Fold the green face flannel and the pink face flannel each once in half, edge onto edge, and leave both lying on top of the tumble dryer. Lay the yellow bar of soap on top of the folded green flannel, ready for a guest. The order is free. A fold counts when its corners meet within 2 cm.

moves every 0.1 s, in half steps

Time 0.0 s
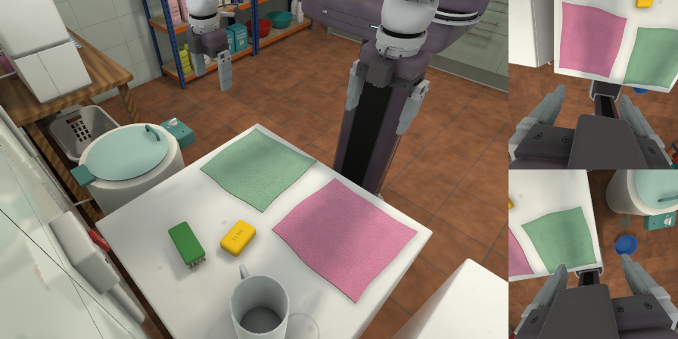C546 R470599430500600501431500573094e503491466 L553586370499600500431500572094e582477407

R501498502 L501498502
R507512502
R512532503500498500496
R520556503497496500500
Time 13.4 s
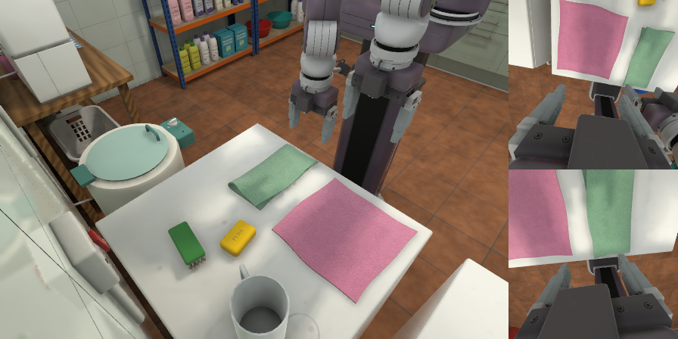C546 R527620404500600500426500568084e535506442 L551593370500600500431500572091e579480405

R416448541500502500506 L477588513497502500496
R407446546500504500500 L475598514497502500500
R406450548501504502504 L476600515
R406454548503504500500 L476600515497502500500
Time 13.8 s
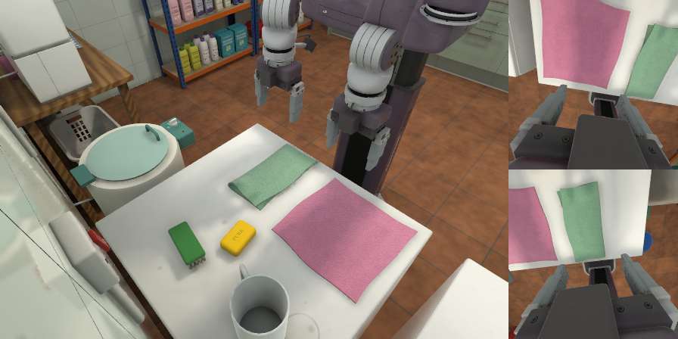C546 R507609413500600500428500569094e524496451 L546614373501600499432502573089e569493398

R403458548503504500500 L478602514497502500496
R401464548 L478600514
R397468550501502502500 L478598514497502500500
R397474550501504502500 L478592511
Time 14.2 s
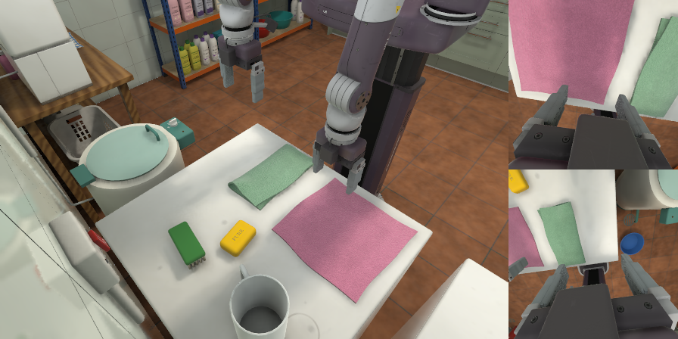C546 R486602423501600500430501571094e513491460 L541636375503600498433504574085e559512394

R401478548501504502500 L483584510
R420484540 L487568510
R445490529501502502500 L490550507
R472494516 L495526504
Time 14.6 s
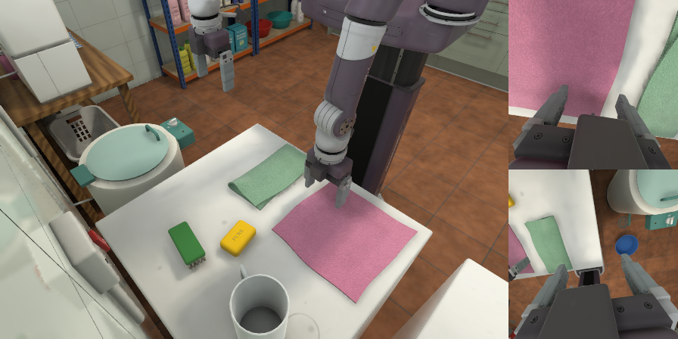C546 R471599430501600500431501572094e504491466 L538649377503600498433504574085e554526394

R492496506
hold
hold
hold
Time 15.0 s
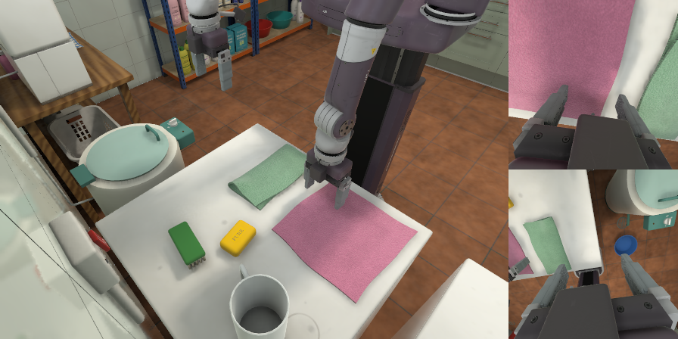C546 R470599431500600500431500572094e503492466 L538650377502600497433504574085e554527394

R500498500
hold
L503496500
hold
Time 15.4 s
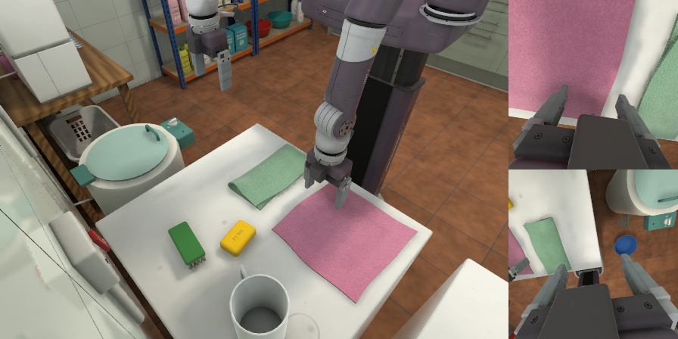C546 R469599431500600501431500572094e503492466 L538650377502600497433504574085e554527394

hold
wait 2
L503502500
L504506499501498502500
L504508499
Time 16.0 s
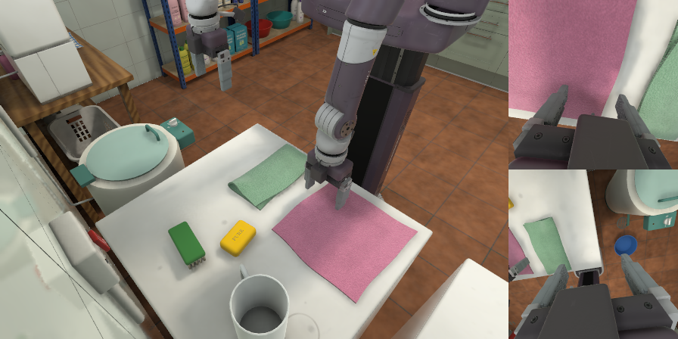C546 R469599431500600500431500572094e503492466 L538651376502600498432503574085e554528393

L503510500500500500500
L501510502
L500508503
L501508502
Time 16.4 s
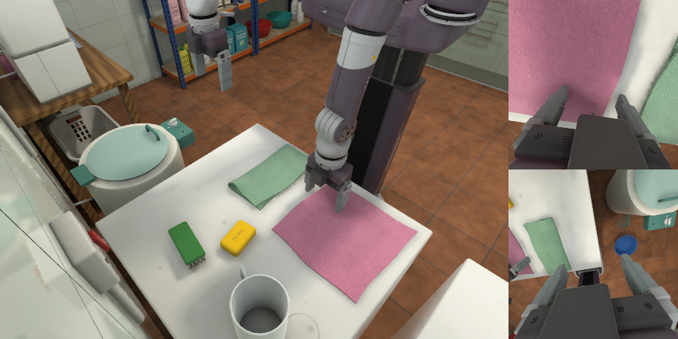C546 R469599431500600501431500572094e503492466 L538653376502600498432503574085e554530393

L502510503
L501510502
L501508502
L501498502
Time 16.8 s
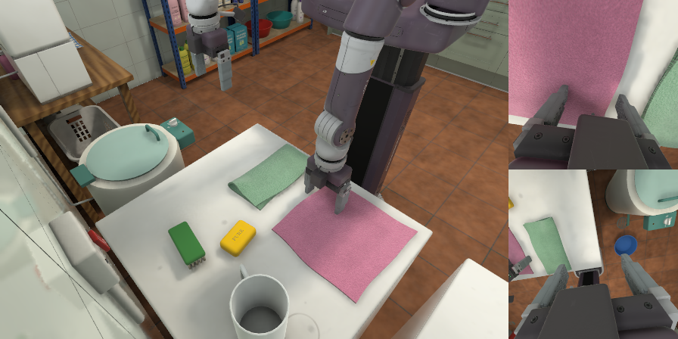C546 R470599431500600500431500572094e503492466 L538655376502600497432503574085e554532393

hold
hold
hold
hold
hold
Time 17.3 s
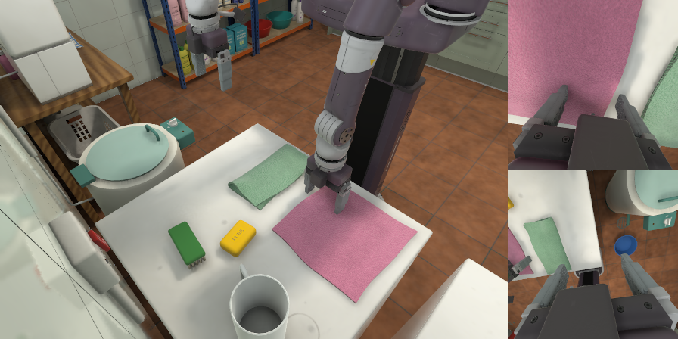C546 R469599431500600500431500572094e503492466 L538655376502600498432503574085e554532393

hold
hold
L503502500500500500489
hold
L504502499501500502489
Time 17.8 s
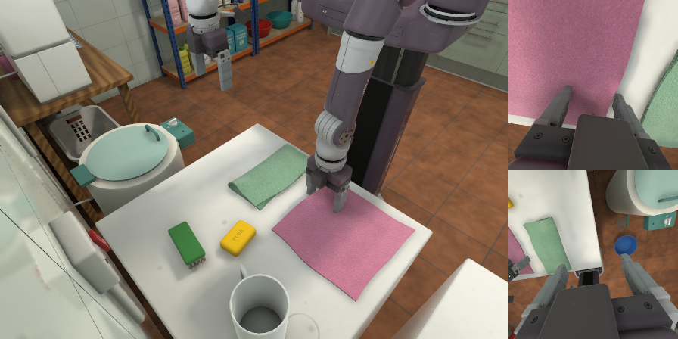C546 R470599431500600500431500572094e503492466 L538655376502600497432504574065e554532393

L506502495
L508502494502500499490
L509502496
L508504497501500502490
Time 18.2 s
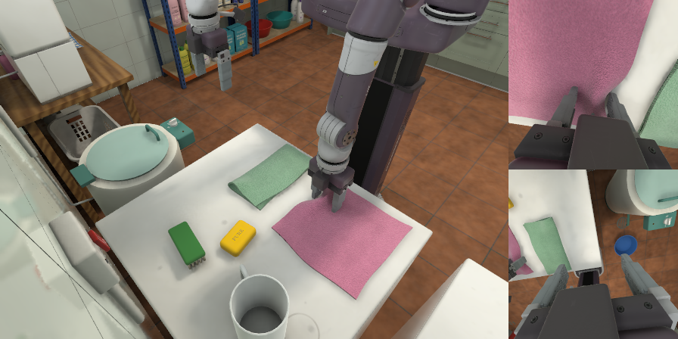C546 R469599431500600500431500572094e503492466 L539655375502600498432503574044e555532392

L509504496
L509504496500500500490
L511504494
L509502496503500500490
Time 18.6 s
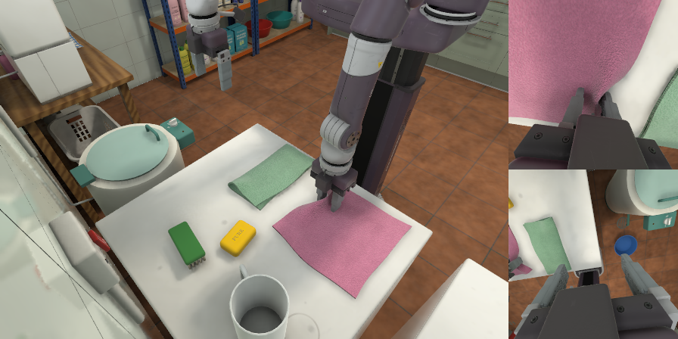C546 R469599431500600500431500572094e503492466 L541655373502600497432503574024e556532391

L509504496
L509504496500500500490
L509504496500500500490
L509504496500500500493
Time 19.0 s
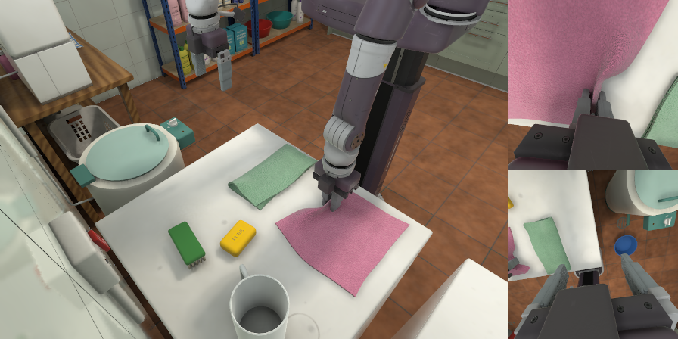C546 R469599431500600500431500572094e503492466 L542655372502600498432503574010e557532389

L511504494500500500493
L511504494500500500495
L508502497502500499495
hold
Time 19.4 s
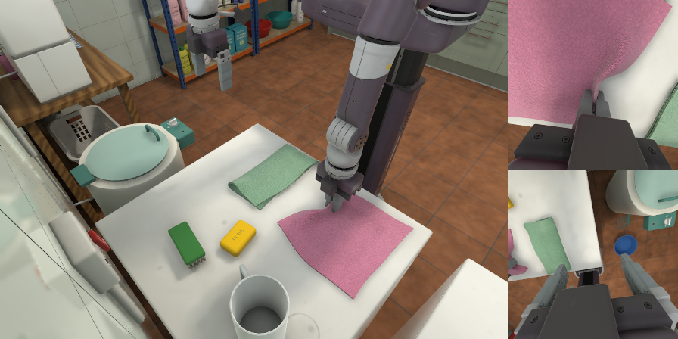C546 R469599431500600500431500572094e503492466 L543655371502600498433503574009e558532388

L504504499500500500500
hold
hold
L506480498506498505500
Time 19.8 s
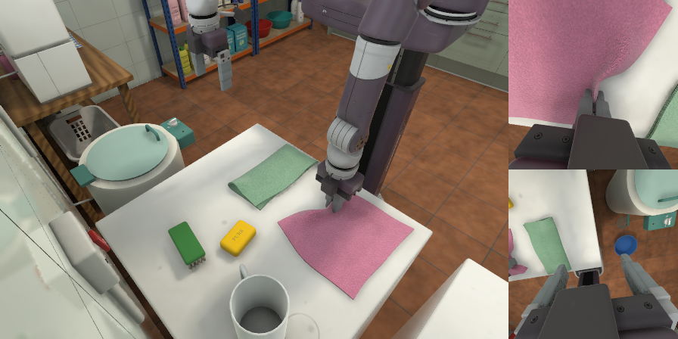C546 R469599431500600500431500572094e503492466 L543654371502600498432502574009e558532388

L511462494513494510500
L514458489514492512500
L519462488511492512500
L524464482511492512500
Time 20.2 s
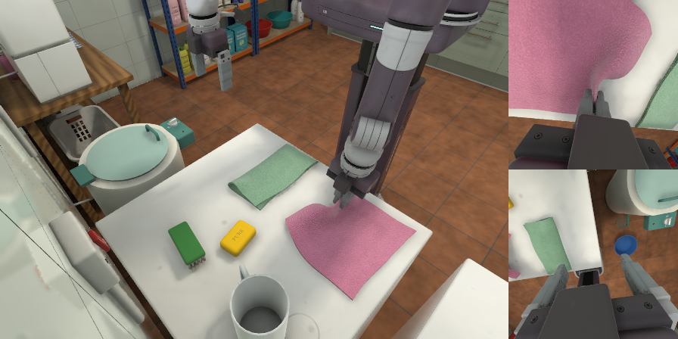C546 R470599431500600501431500572094e503492466 L547646367493600507429490569008e565524384

L527466477510492510500
L533472470510492510500
L537480469509494508500
L537492469508494507500
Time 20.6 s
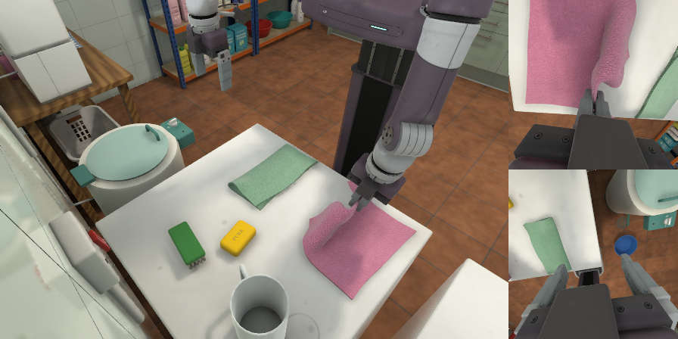C546 R470599431500600501431500572094e503492466 L554641361485598513426480565008e575521379

L535504471505494506500
L532512473504496505500
L530516477502498503500
L527518479501498502500
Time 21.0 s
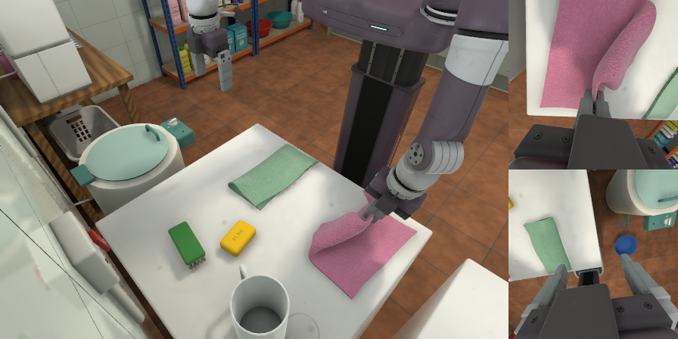C546 R470599431500600501431500572094e503492466 L561644354482597516425476562008e582525374

L522520483
L518524487
L514524489
L508516494
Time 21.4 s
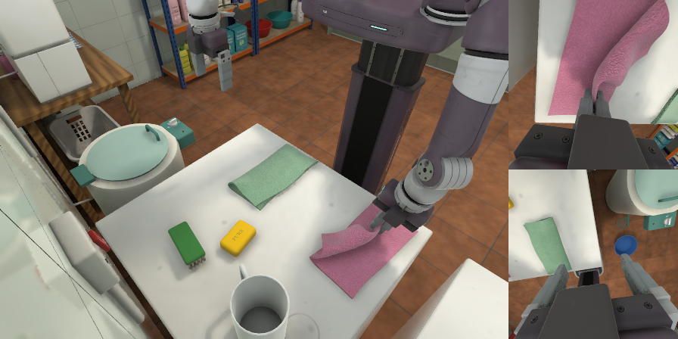C546 R470599430500600501431500572094e503492466 L564649351482597516425476562008e586531372

L503506500499500498540
L500500503494504495540
L500498503489510488540
L501498502485512484531
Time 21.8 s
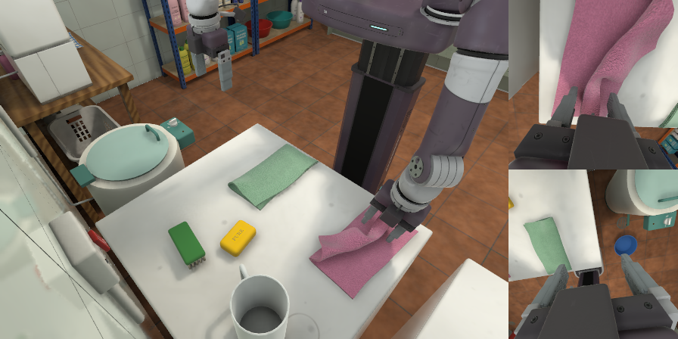C546 R470599431500600501431500572094e503492466 L565650351488599511427484566068e584531372

L504498499484514482500
L510498490485514484500
L516498478485512486500
L523500457
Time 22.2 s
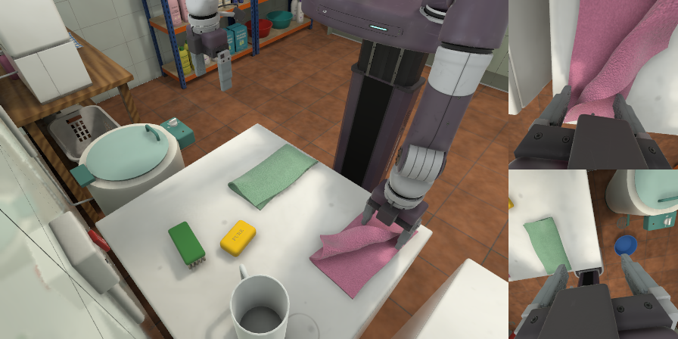C546 R469599431500600501431500572094e503492466 L567650347500600501433499574075e579529374

L527502442
L522500433
L514498429
L507496427499500498500
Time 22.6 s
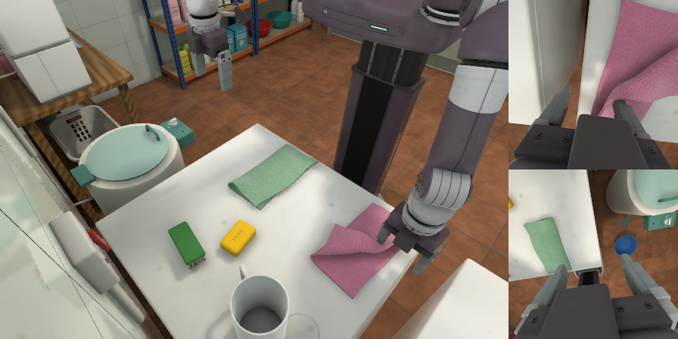C546 R470599430500600501431500572094e503492466 L571650332500600501433499574075e584535370

L501490429
L497476440
L499460456
L510440490
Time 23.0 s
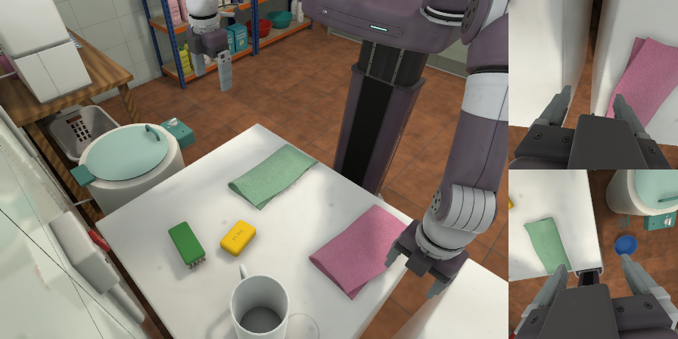C546 R470599430500600501431500572094e503492466 L571644320500600501433500574075e586540368

L525426526
L534420555
L536422573
L530432580
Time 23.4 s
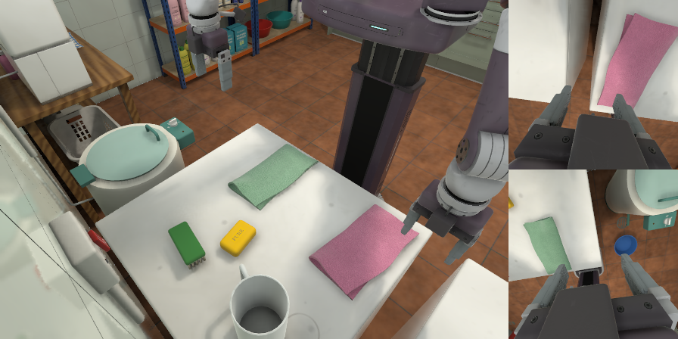C546 R470599431500600501431500573094e503492466 L578628331500600499433500574075e590518371

L524448577
L513470550
L506490521
hold
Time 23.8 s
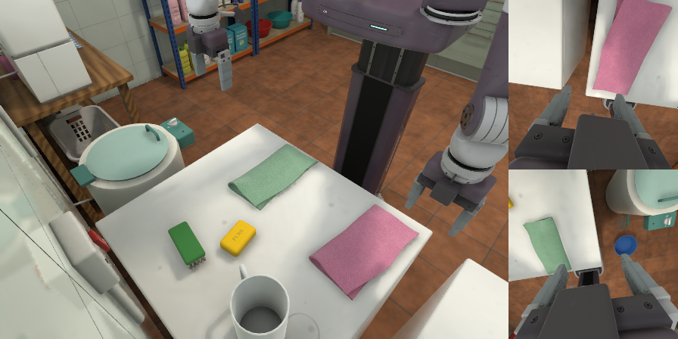C546 R470599431500600501431500572094e503492466 L580623339500600500433500574075e591507376

hold
hold
hold
L500496507
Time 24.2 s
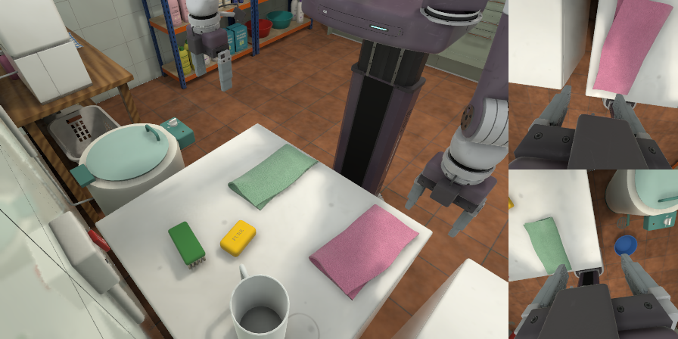C546 R470599430500600501431500572094e503492466 L580623340500600500433500574075e591508376

hold
hold
hold
L474500505495498504500
L440502507492498509500
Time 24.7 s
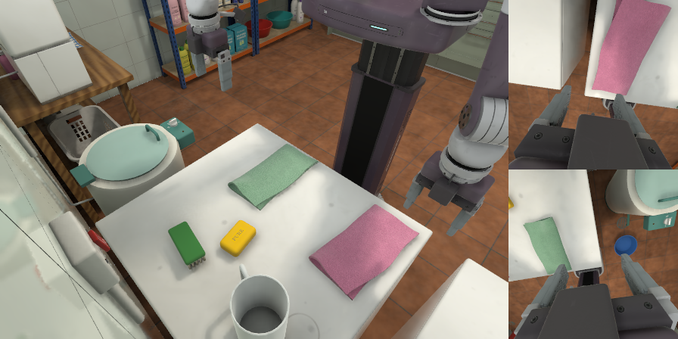C546 R470599430500600501431500572094e503492466 L578623340499600499432500573075e590507377

L412504509487496512500
L393504511484494515500
L381506512482494516500
L380506511482494516503
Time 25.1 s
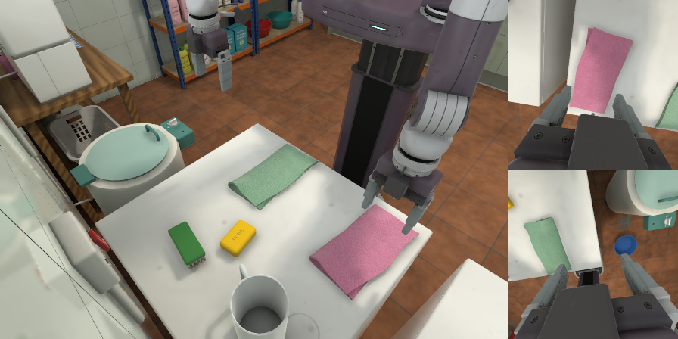C546 R470599430500600501431500572094e503492466 L560624341491599490430501571075e579509381

L378506512483494518500
L380504511482496519500
L396502508484496515500
L413502508487496512500
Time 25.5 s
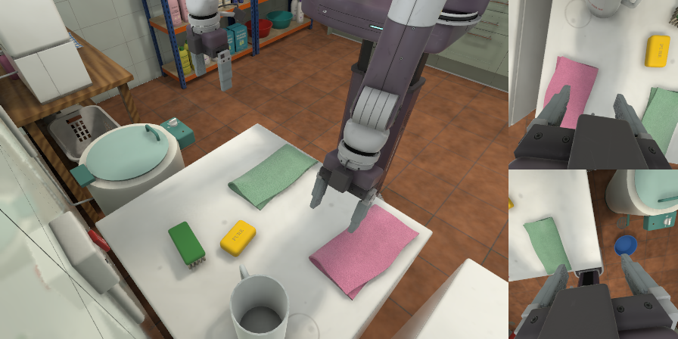C546 R470599431500600501431500572094e503492466 L534626343481595477427502568078e566513386

L420502508487496512500
L408502507485496514500
L390502510482494516503
L383506511477492520500
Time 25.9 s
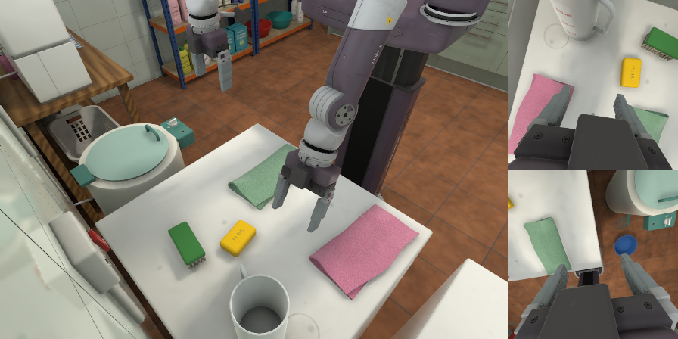C546 R470599431500600501431500573094e503492466 L511628345472590466424501565079e560522395

L382508509475492524500
L389520509480494520500
L403536511488498511500
L429546509
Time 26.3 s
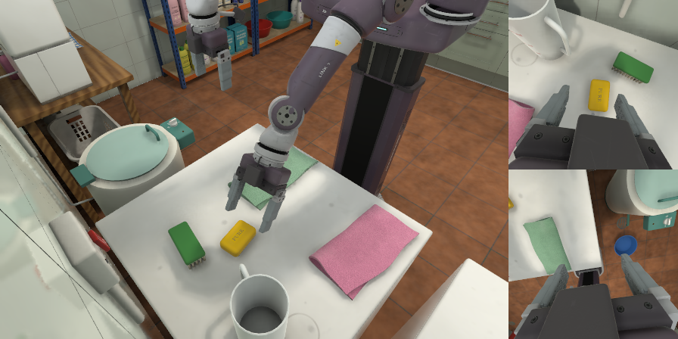C546 R469599431500600500431500572094e503492466 L488633347464581453421500562081e555545405

L458548504
L481530504
L497510502
hold
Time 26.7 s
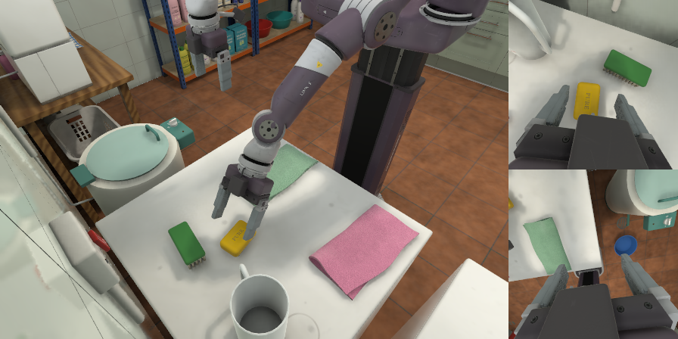C546 R469599431500600501431500572094e503491466 L481640348463580453421500562081e551554406

L503498500498500501500
hold
hold
hold
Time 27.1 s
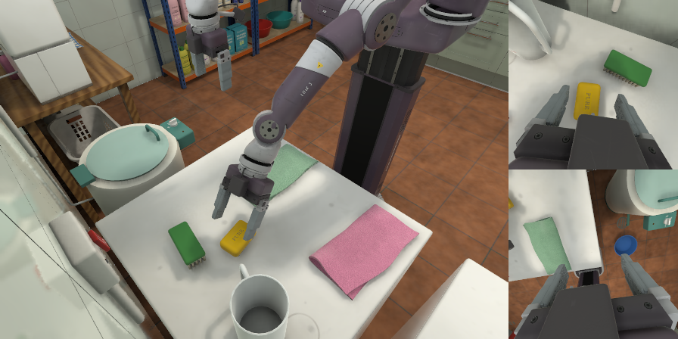C546 R469599431500600500431500573094e503492466 L481640347463580453421500562081e552555406

hold
hold
L504496499
hold
hold
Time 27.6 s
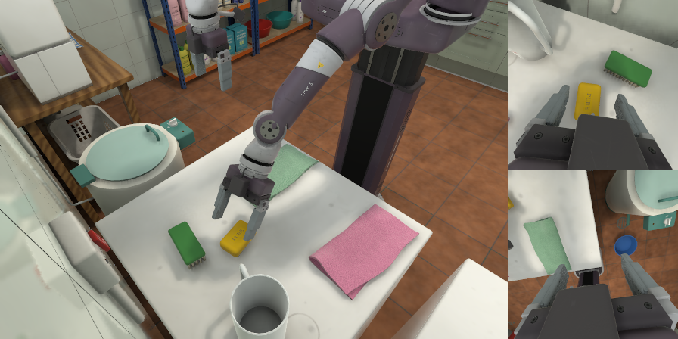C546 R469599431500600500431500572094e503492466 L482640347463580453421500562081e552554405

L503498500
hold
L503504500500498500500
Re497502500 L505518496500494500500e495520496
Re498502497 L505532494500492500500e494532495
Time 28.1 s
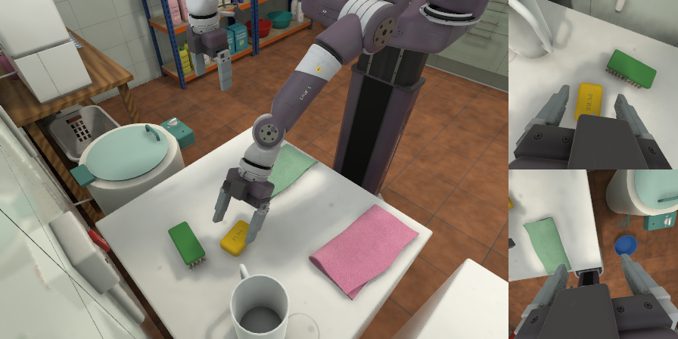C546 R469599431500600500431500572094e503491466 L482642346464580452420500560081e551556405

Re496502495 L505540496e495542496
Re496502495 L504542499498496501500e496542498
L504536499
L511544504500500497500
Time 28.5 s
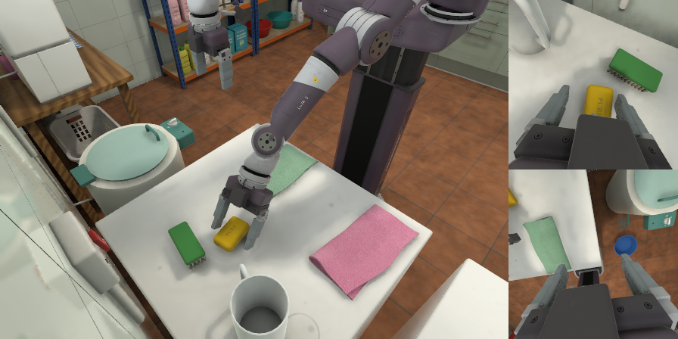C546 R470598432500600500431500572094e503491466 L482649346463579451418498558082e550562404

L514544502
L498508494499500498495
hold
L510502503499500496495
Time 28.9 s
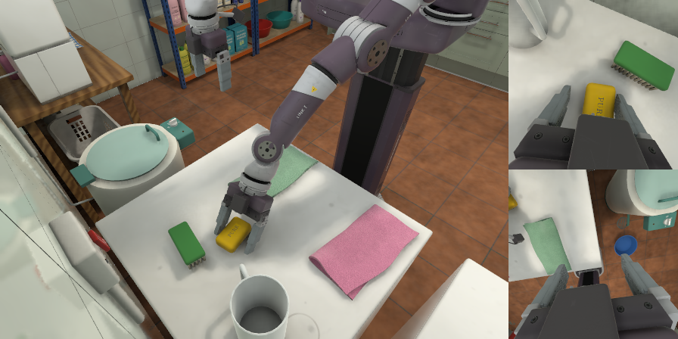C546 R469599431500600500431500572094e503491466 L481652345464580451418498558073e550566404

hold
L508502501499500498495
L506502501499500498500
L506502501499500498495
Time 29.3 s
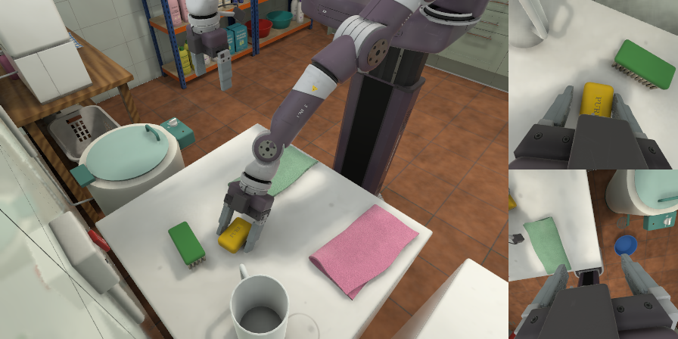C546 R469599431500600500431500572094e503491466 L482652346464580451418499558068e550566404

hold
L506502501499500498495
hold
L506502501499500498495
